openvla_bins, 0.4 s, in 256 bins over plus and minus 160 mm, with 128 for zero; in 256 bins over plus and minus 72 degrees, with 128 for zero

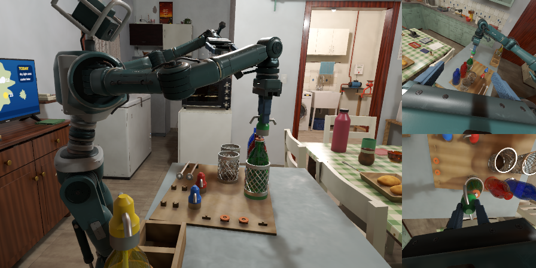R 194 -48 848, -3 97 23, -14 -23 96, 27. L 110 -372 1229, 29 57 -77, -95 5 -32, 110. Base. Camera 421, 2 -97 -23

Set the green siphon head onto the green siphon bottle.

126 134 146 128 128 128 37 128 128 128 128 128 128 255 128 128 128
